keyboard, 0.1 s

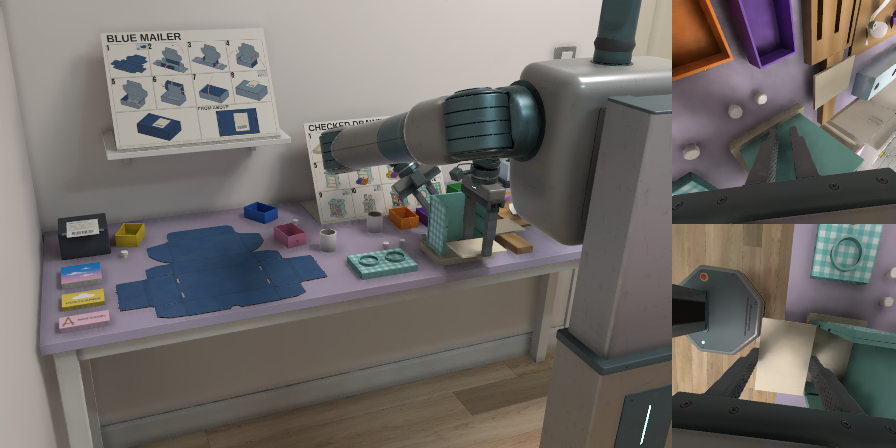R 360 693 1501, 0 100 0, -32 0 95, 83. L 307 699 1649, 59 73 -33, 80 -53 27, 20. Base. Camera 762, 1 39 92, 100 -1 0

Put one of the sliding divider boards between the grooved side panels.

R> a1 w2 x10 L> s1
